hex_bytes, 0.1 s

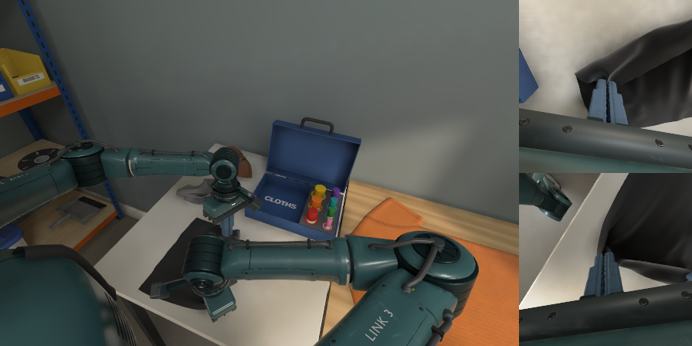R -67 552 242, -2 98 17, -50 -16 85, 2. L -60 560 421, 0 99 -14, -70 -10 -71, 2. Base. Camera 605, 3 64 77, 100 -5 0

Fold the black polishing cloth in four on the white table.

81A81B7F37D87F673DF837FD7FD7E07E5817830F80800800800
